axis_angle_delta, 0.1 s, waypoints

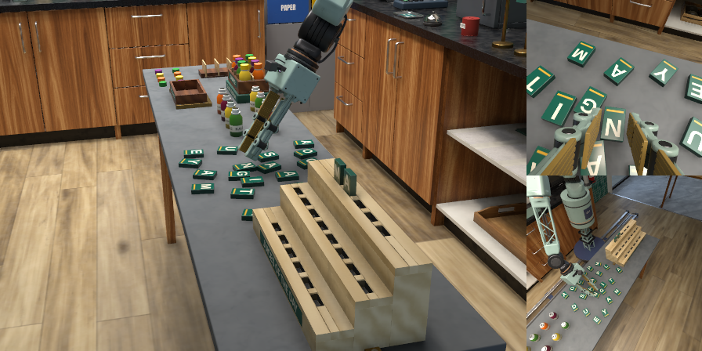R 717 -676 61, 56 8 -83, 15 -99 0, 39. Camera 1034 858 642, -20 -90 -39, -97 23 -2

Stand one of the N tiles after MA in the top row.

position: 0.0 -0.1 -0.7; rotation: 0.89 0.36 0.29 0.5
